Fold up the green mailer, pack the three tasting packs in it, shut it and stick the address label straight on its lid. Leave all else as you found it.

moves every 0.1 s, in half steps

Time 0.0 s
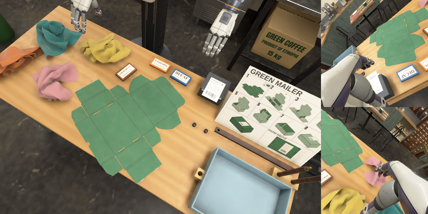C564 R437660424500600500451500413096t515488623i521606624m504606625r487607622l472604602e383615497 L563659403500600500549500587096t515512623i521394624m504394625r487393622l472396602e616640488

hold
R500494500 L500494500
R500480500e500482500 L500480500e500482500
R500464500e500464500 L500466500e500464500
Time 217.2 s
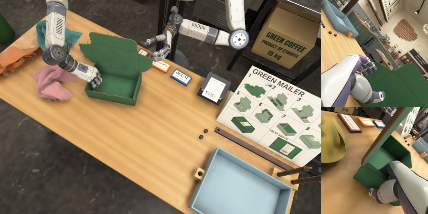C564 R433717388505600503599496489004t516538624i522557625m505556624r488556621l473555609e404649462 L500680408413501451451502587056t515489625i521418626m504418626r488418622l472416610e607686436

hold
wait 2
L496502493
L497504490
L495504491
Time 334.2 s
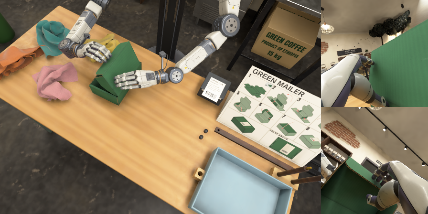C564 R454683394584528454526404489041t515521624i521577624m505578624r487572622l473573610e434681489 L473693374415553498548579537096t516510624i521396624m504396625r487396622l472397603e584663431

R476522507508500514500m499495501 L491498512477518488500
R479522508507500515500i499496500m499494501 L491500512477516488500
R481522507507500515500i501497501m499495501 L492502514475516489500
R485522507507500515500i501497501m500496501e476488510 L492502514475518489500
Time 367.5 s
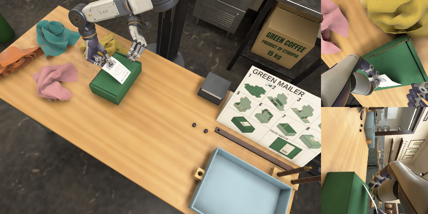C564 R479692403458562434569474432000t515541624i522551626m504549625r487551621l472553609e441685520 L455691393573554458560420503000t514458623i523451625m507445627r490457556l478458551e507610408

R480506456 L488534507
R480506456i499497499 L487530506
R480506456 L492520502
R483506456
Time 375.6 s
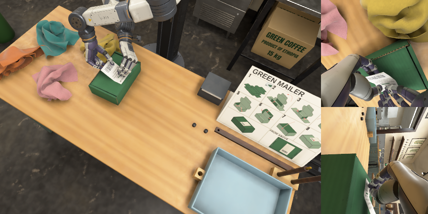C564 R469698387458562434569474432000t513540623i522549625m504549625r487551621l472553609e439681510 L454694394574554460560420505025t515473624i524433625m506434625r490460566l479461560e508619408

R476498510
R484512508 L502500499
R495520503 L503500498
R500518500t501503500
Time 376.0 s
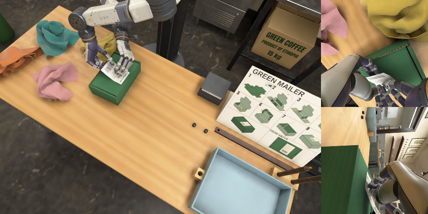C564 R466699389458562433569474432000t513540623i522548625m504549625r487551621l472553609e437681511 L454694394574554459560420505025t515473624i524433625m506434625r490460566l479461560e508619408

Ri500502500
hold
hold
hold
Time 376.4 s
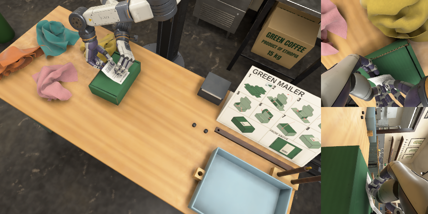C564 R466699389458561433569473432000t513540623i521548625m504550625r487551621l472553609e437681512 L454694394574554459560420505025t515473624i524433625m506433625r490460566l479461560e508619408

hold
L494502501
L487502506
Rt501502499 L483500506
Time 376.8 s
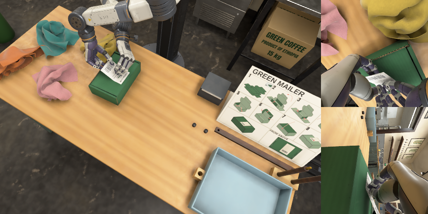C564 R466699389458561433569473432000t513539623i521548625m504550625r487551621l472553609e437681512 L453694395574554460560420505025t515473624i524433625m506433625r490460566l479461560e507620409

L483500506
hold
hold
hold
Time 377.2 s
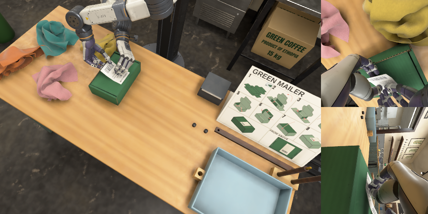C564 R466699389458561433569473432000t513539623i521548625m504550625r487551621l472553609e437681512 L451694396574554460560420505025t515473624i524433625m506433625r490460566l479461560e505620410

L499500498
Ri501503501
L498500497
hold
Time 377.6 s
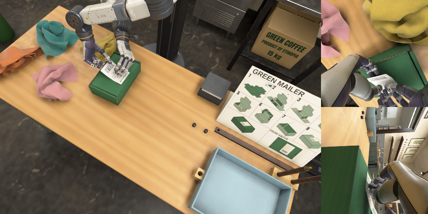C564 R466699389458561433569473432000t513539623i521548625m504550625r487551621l472553609e437681512 L451694396574554459560420505025t515473624i524433625m506433625r490460566l479461560e505620410

hold
L499502498
hold
L497502499
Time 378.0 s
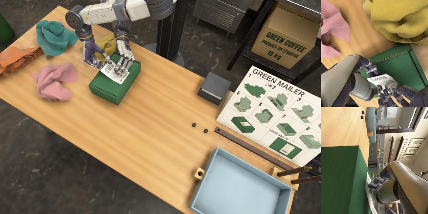C564 R466699389458561433569473432000t513539623i521548625m504550625r487551621l472553609e437681512 L451694396574554459560420505025t515473624i524433625m506433625r490460566l479461560e505620410

L486500504
L471498510
L463488516
R497510499 L462474514t500507500i500494500m500493500
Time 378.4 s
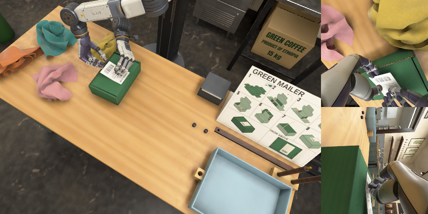C564 R466699389458561433569473432000t513539623i521548625m504550625r487551621l472553609e437681512 L445692399574554460560420505025t515473624i524433625m506433625r490460566l479461560e501621414

R492498502 L469448500501498506500t500519500i500482500m500481500
R485486507i501502500 L481428484504496511500t500523500i500478500m500477500
R479490508 L497420472507492519500
R480500510 L511426468507488526500
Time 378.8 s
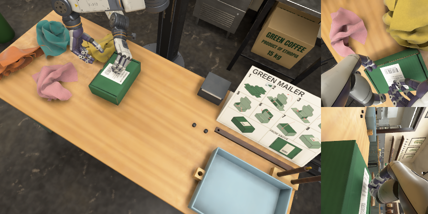C564 R464698390458562434569474432000t513540623i522548625m504550625r487551621l472553609e434680512 L441680396571560463566425505068t515494624i524412625m506411626r490460566l479461560e502614412

R485514507i500502500 L521440466507484531500
R497520502t501503499 L527452467510484532500
R500516500 L531460467511484533500e584480454
R500510500 L536466467510484532500
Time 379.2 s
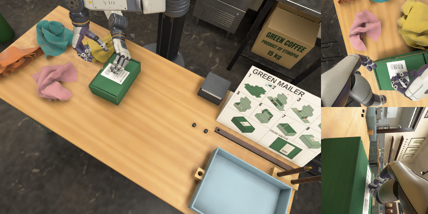C564 R462699391458561433569474432000t513539623i521548625m504550625r487551621l472553609e433680514 L447668389556579476583445510073t515497624i524410625m506409625r490460566l479461560e518609401

R494496501 L539470467510484532500
R487486506 L542476470510484532500
R479488508 L547478469510484532500
R478502511 L551478472510486532500
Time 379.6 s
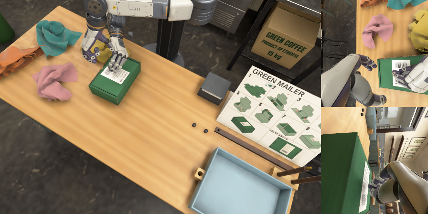C564 R459698392458562434569474432000t513540623i521548625m504550625r487551621l472553609e430680515 L455663383538592488592464516073t515497624i524410625m506409625r490460566l479461560e538609395

R486514508 L554480474510486532500
R495520503t501502499 L559484474510484532500
R500514500 L563488473510484532500e610508504
R498508501 L570488472510484532500
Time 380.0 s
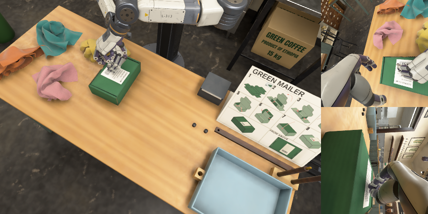C564 R458700393458562433569474432000t513539623i521547625m504550625r487551621l472553609e430680516 L465660378519598496596482524073t515497624i524410625m506409625r490460566l479461560e561611393

R494496501 L575492473510484532500
R489484504 L581496475510486532500
R481486507 L586498476509486530500
R478500511 L589498481509488527500
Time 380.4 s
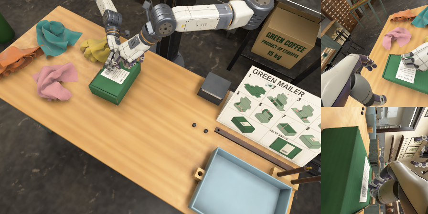C564 R455698394458562434569474432000t513539623i521548625m504550625r487551621l472553609e427679517 L483659373494600504594504535073t515497624i524410625m506409625r490460566l479461560e585614399

R485516507 L589500486507490524500
R495520503t501503500 L589504488505490520500
R500514500 L590508490505492516500
R498506501 L590510495504494511500
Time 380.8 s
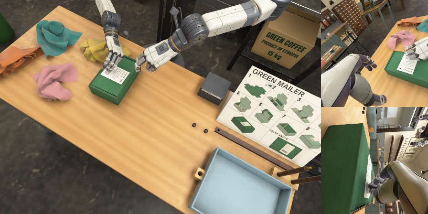C564 R454700395458562433569474432000t513539623i521548625m504550625r487551621l472553609e426679519 L502659370480598507590515541073t515497624i524410625m506409625r490460566l479461560e605614410

R497494502 L588510498504496507500
R490484503 L580512501503498505500
R483486506 L551508499
R478502511
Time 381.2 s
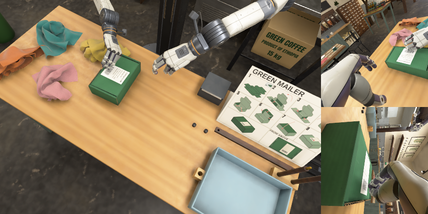C564 R451698396458562434569474432000t513540623i521548625m504550625r487551621l472553609e424678519 L516661370477597508589518542073t515497624i524410625m506409625r490460566l479461560e616610420

R484514508 L500500500
R492520502
R500514500
R503504501
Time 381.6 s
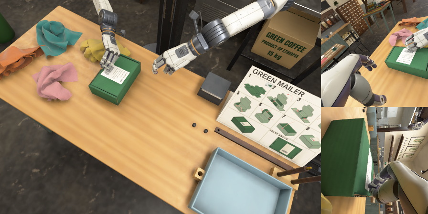C564 R450700397458562434569474432000t513540623i521548625m504550625r487551621l472553609e423678521 L515661370477597508589517542073t515497624i524410625m506409625r490460566l479461560e616610420

R500482500
R500462500
R499464498
hold
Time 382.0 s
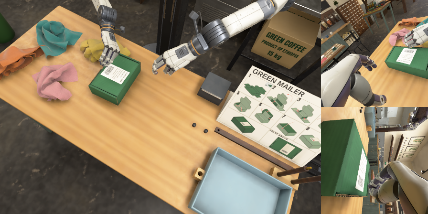C564 R450695397458562434569474432000t513540623i521548625m504550625r487551621l472553609e421677520 L515661370477597509589517542073t515497624i524410625m506409625r490460566l479461560e616610420

hold
hold
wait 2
L501502502
hold
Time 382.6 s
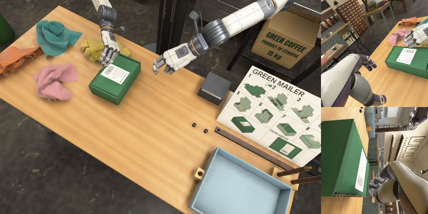C564 R450694397458562434569474432000t513540623i521548625m504550625r487551621l472553609e421676520 L515661370477597509589517542073t515497624i524410625m506409625r490460566l479461560e616610420

hold
hold
R486514485
R475526473
R478532478
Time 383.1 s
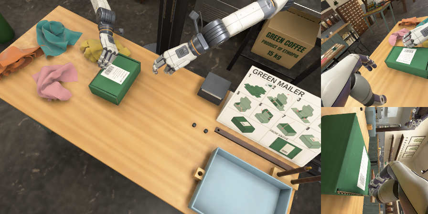C564 R447697394458562434569474432000t513540623i521548625m504550625r487551621l472553609e421676518 L515661371477597508589517542073t515497624i524410625m506409625r490460566l479461560e616610420

R491528494
R500518500
R501506502
R502492503
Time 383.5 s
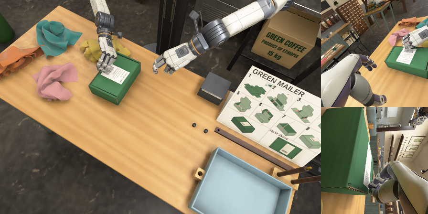C564 R446700393458562434569474432000t513540623i521548625m504550625r487551621l472553609e422676518 L516661371477597508589517542073t515497624i524410625m506409625r490460566l479461560e616610420

R509480506t501502499
R525482522
R542498538
R534514533
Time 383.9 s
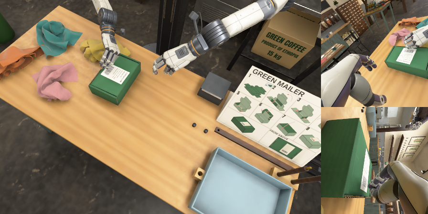C564 R450698396458562434569474432000t513539623i521548625m504550625r487551621l472553609e423678521 L515661370477597509589517542073t515497624i524410625m506409625r490460566l479461560e616610420

R514522512
R502518499
R499506498
R498492497
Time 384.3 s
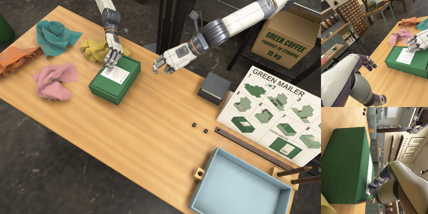C564 R453700399458562434569474432000t513539623i521548625m504550625r487551621l472553609e425680523 L515661371477597508589517542073t515497624i524410625m506409625r490460566l479461560e616610420

R499480487
R501484460
R504500441
R505514455
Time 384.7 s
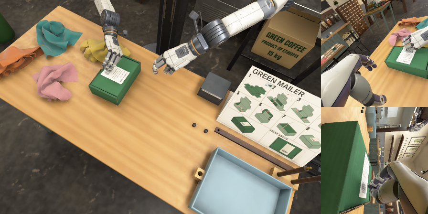C564 R453698392458562434569474432000t513539623i521548625m504550625r487551621l472553609e426678516 L515661371477597508589517542073t515497624i524410625m506409625r490460566l479461560e616610420

R503522482
R500518500
R498508504
R502494503
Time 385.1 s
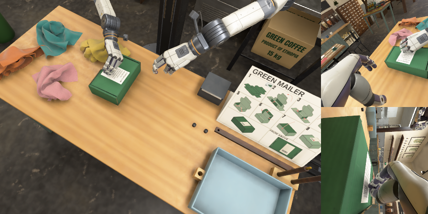C564 R453700389458562433569474432000t513539623i521549625m504550625r487551621l472553609e428678514 L516661371477597508589517542073t515497624i524410625m506409625r490460566l479461560e616610420

R509482506
R530484522
R548498537
R541514529t501503499
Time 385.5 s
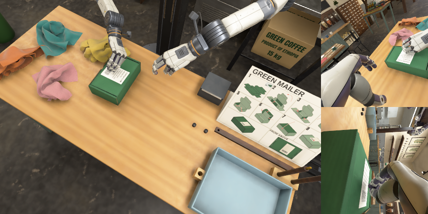C564 R459698393458562434569474432000t513539623i521548625m504550625r487551621l472553609e430680516 L515661370477597509589517542073t515497624i524410625m506409625r490460566l479461560e616610420

R516522511
R500518500t501503500
R498508497
R497496495
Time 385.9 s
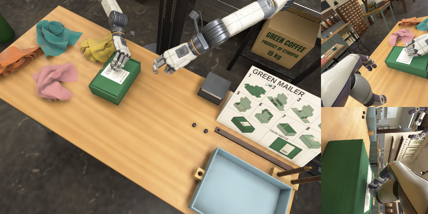C564 R462700395458562433569474432000t513539623i521548625m504550625r487551621l472553609e432682518 L516661371477597508589517542073t515497624i524410625m506409625r490460566l479461560e616610420

R499484487e487488482
R501484460
R505498439
R504514453
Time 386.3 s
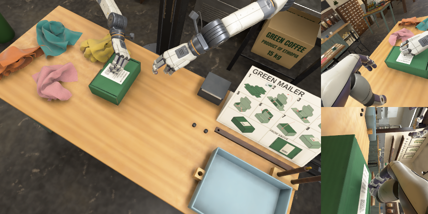C564 R462698388458562434569474432000t513540623i522549625m504550625r487551621l472553609e432678510 L515661371477597509589517542073t515497624i524410625m506409625r490460566l479461560e616611420

R503522482
R500516500i500501500
R498510504
R502496503
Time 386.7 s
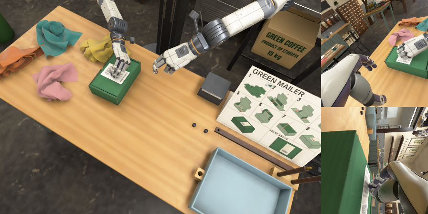C564 R462699385458561433569474432000t513540624i521549625m504550625r487551621l472553609e434678509 L515661371477597508589517542073t515497624i524410625m506409625r490460566l479461560e616610420

R510484508
R531486524
R548498537 L501498502
R538514528
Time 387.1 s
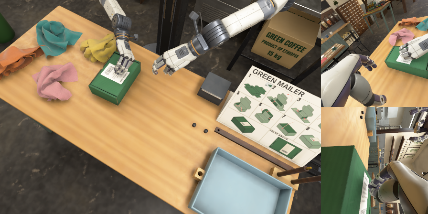C564 R466698388458562434569474432000t513540624i521548625m504550625r487551621l472553609e436681511 L515661370477597509589517542073t515497624i524410625m506409625r490460566l479461560e616611420

R515522510
R502518499
R499508498i501503501
R497488499
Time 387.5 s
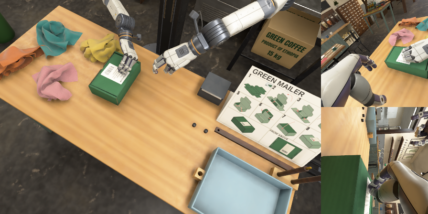C564 R470699391458562433569474432000t513539624i521547625m504550625r487551621l472553609e439682513 L515661371477597508589517542073t515497624i524410625m506409625r490460566l479461560e616610420

R497466499
R499466498t501502499
Rt501502499
hold
